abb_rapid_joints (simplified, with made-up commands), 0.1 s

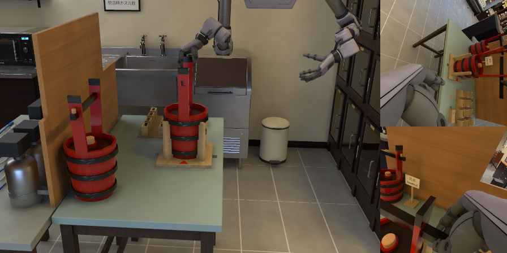R joints -2 1 117 -36 -90 85, 430 -377 368, 38 1 -92, 7 -100 2, 12, tips 15 29 124, 21 56 126, 5 55 125, -11 40 59, -27 36 54. L joints -28 40 128 90 -60 55, 278 163 362, -30 -95 -8, -72 17 67, 96, tips 15 12 123, 26 -105 124, 5 -106 125, -16 -106 122, -40 -102 103. Torso joints 784. Base. Camera 2235 -170 795, -93 -10 -37, -11 99 0
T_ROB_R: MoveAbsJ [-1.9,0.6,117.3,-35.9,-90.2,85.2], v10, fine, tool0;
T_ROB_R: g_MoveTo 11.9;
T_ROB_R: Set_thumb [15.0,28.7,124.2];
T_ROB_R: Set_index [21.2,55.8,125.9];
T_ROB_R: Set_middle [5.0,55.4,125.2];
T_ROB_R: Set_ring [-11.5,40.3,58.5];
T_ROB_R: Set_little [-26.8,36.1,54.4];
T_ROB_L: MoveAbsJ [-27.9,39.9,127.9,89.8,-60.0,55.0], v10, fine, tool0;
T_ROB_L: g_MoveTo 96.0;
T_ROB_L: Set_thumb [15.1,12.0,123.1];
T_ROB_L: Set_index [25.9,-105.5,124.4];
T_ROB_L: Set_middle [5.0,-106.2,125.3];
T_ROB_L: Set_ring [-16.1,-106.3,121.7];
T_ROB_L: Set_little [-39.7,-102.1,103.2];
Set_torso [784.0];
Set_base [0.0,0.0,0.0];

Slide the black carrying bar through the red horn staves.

T_ROB_R: g_MoveTo 12.6;
T_ROB_R: Set_thumb [15.2,28.7,124.0];
T_ROB_R: Set_index [21.2,56.5,125.8];
T_ROB_R: Set_middle [5.0,56.1,124.9];
T_ROB_R: Set_ring [-11.4,40.3,58.4];
T_ROB_R: Set_little [-27.2,35.9,54.4];
T_ROB_L: Set_thumb [15.0,12.0,123.1];
T_ROB_L: Set_index [25.9,-105.4,124.4];
Set_base [0.2,0.0,0.0];
